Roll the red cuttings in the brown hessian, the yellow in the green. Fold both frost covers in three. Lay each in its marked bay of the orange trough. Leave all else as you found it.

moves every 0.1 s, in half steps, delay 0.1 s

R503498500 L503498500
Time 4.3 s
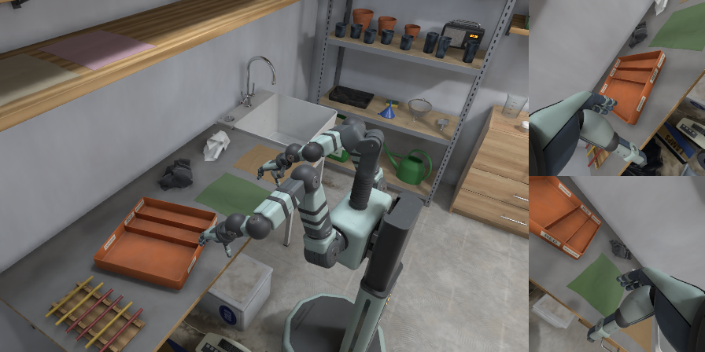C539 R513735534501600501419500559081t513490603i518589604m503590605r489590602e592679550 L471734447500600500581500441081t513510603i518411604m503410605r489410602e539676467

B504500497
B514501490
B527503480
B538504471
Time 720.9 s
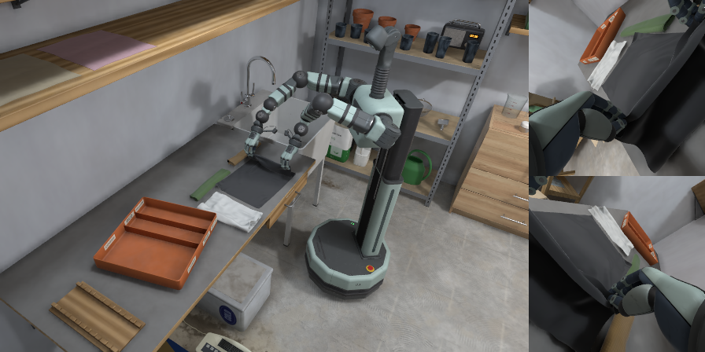C539 R495781645497600496447495415000t513541601i518549605m503548604r489543602e556703711 L535777619501600501559499581000t514461601i518451606m504454604r490458602e570683604

R510498513 L508498511 B504505501
R507498507500502500500 L506498506 B502503501
R504498501 L504498501
hold
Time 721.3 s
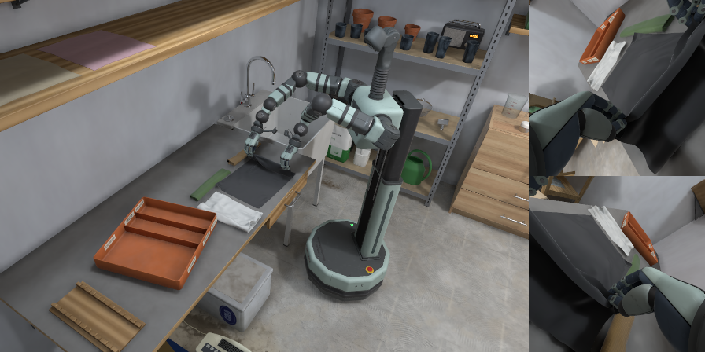C539 R495781645497600496447495415000t513541601i518549605m503548604r489543602e555702711 L535777619501600501560499580000t514461601i518451606m504454604r490458602e570683604

hold
hold
hold
hold
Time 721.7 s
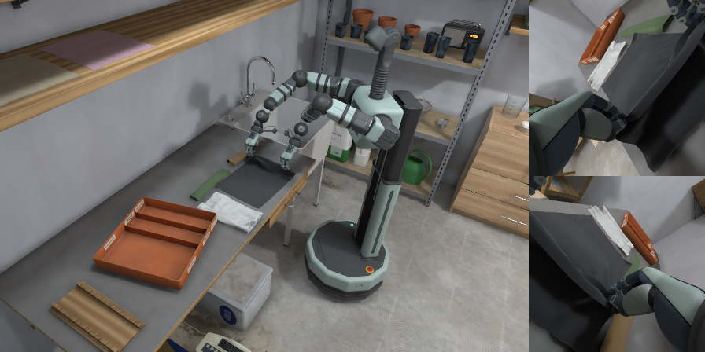C539 R495781645497600495447495415000t513541601i518549605m503548604r489543602e555702711 L535777619501600501560499580000t514461601i518451606m504454604r490458602e570683604

R500500497501500499500 L499502493
R497502494 L497504489501498499500
R494508491504498499500 L495508483
R492510489506498497500 L492512477501498499500
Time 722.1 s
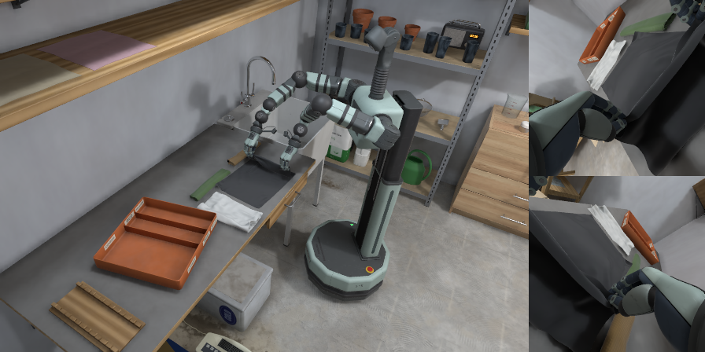C539 R494782644498600496447496415000t513541601i518549605m503548604r489543602e554702710 L534778618501600501559498581000t514461601i518451606m504454604r490458602e569683603

R492512486506498497500 L490514476503498500500
R493514487503498497500 L492516477503498500500
R493518490 L492520480
R493520490 L495522483
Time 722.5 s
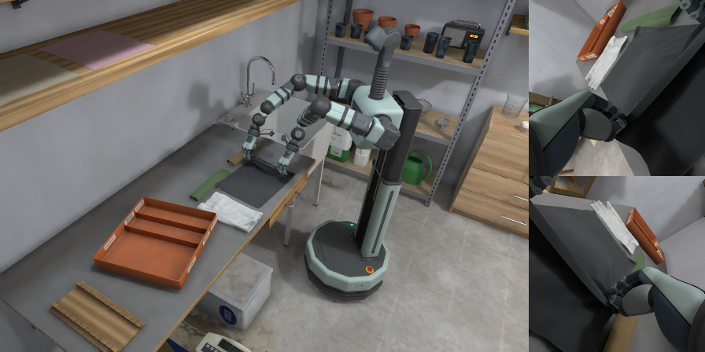C539 R492785642500600500449500414000t513541601i518549605m503548604r489543602e553704704 L531781613502600503558497581000t514461601i518451606m504454604r490458602e568685599

R493520493501500501500 L496522484
R494522491 L496524484
R496522493 L497524486
R496520493 L496522487
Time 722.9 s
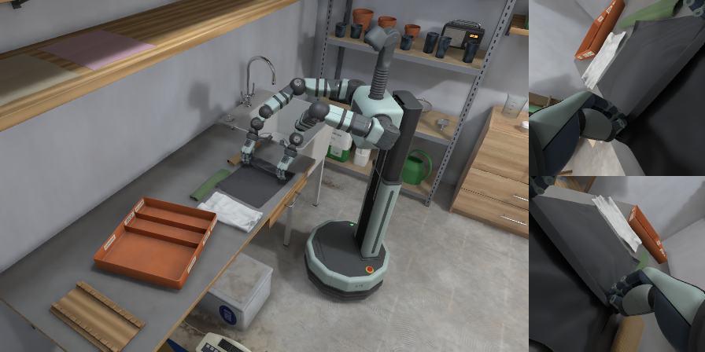C539 R490790640500600500449500414000t513541601i518549605m503548604r489543602e552708699 L530787610502600503558497581000t514461601i518451606m504454604r490458602e566689598

R496516496 L499520490
R499512499 L502514493
R500508500 L503506497
L504502499
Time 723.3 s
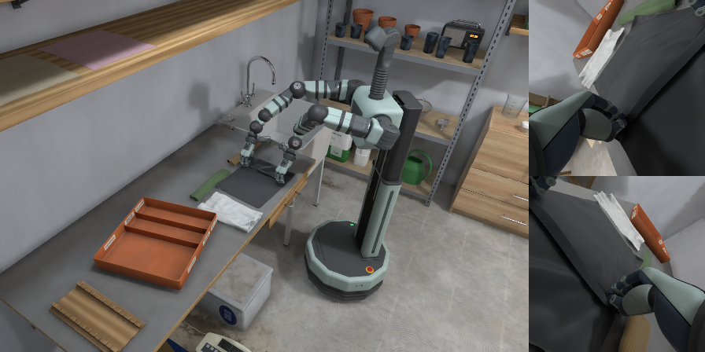C539 R489794639500600500449500414000t513541601i518549605m503548604r489543602e552711697 L528791608501600503558497581000t514461601i518451606m504454604r490458602e566692598

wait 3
Rt503517490i498484493m501493497r500502500 Lt502482490i499518492m500506497r500499500
R501496501t501501499i499493498m501498500r500505500 Lt500497499i500508497m499500500r500495500
Rt500490503i500499500m501501501r500506500 L504498499497500500500t499508503i500501499m499497501r500493500
Rt500484503i501504500m501505501r500508500 L504498496t499514503i501496499m499493501r500493499
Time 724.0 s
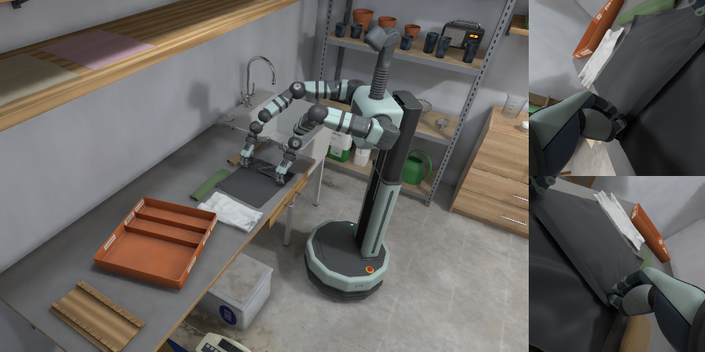C539 R489794639500600500449500414000t513540601i517550606m503548605r489546602e552711696 L528791608501600502558497581000t514461601i518451606m504454604r490455602e566692598

R500496500t499487503i500500499m501502500r500503500 L503498497499500501500t499512503i500500499m500496501r500496500
R501498496499500501500t499489502i500504500m500504500r500504500 L501498496499500501500t499510501i500496500m500495500r500495500
R503498494t500497500i500501500m500501500r500502500 L501498496497500503500t500503500m500498500
R501498496t500497500i500505500m500505500r500505500 L501498496t500504500i500495501m500496500r500494500
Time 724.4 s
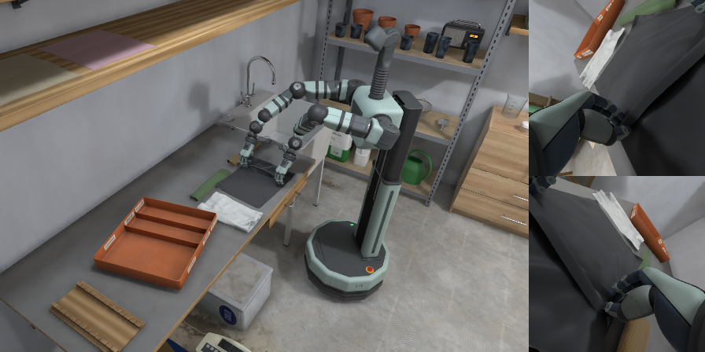C539 R488794639499600500449499414012t512526605i518551605m504551605r489551602e552711696 L528791608501600501558499581012t512473605i518449605m503449605r490450602e566692598

R500496494497500500500t500501500i500502500m500501500r500502500 L500498497499500501500t500501500i500498500m500498500r500497500
R502498493t500497500i500505500m500504500r500504500 L497498494499500501500t500504500i500496500m500496500r500495500
R500498494499500501500t500499500i500502500m500502500r500502500 L499498493497500503500t500501500i500499500m500499500r500499500
R499498493499500501500t500495500i500505500m500505500r500505500 L500498492497500503500t500504500i500495500m500496500r500496500
